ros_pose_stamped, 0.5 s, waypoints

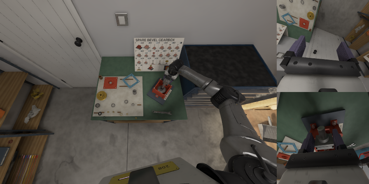R 552 -347 937, 1 1 -100, -74 -67 -1, 54. L 486 395 1433, 0 0 -100, 0 100 0, 94. Base. Head -12 68. Camera 215 -12 1627, 37 -8 -93, -21 -98 0
right_pose: {position: {x: 0.5516, y: -0.3466, z: 0.9369}, orientation: {x: -0.914, y: 0.405, z: -0.001, w: 0.005}}
right_gripper: {position: 0.0537}
left_pose: {position: {x: 0.4864, y: 0.3949, z: 1.4326}, orientation: {x: 0.000, y: 1.000, z: 0.000, w: 0.000}}
left_gripper: {position: 0.0940}
base: {forward: 0.0000, left: 0.0000, turn_left: 0.000}
head: {pan: -0.214, tilt: 1.187}

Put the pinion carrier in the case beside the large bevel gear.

right_pose: {position: {x: 0.5516, y: -0.3466, z: 0.9009}, orientation: {x: -0.912, y: 0.410, z: -0.001, w: 0.003}}
right_gripper: {position: 0.0454}
left_pose: {position: {x: 0.4862, y: 0.3945, z: 1.4331}, orientation: {x: 0.000, y: 1.000, z: 0.000, w: 0.000}}
base: {forward: 0.0003, left: -0.0001, turn_left: 0.000}
head: {pan: -0.216, tilt: 1.187}
